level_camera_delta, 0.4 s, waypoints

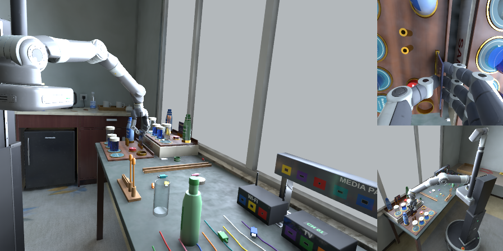R -306 304 1458, 11 99 4, 88 -12 47, 0, tips 0 -12 175, 30 9 177, 0 9 178, -30 9 178. Base. Camera 421, 1 15 99, 100 -8 0

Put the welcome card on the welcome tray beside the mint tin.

R500510499500500500501t500511495i500495498m500494498r500495498 B500500500
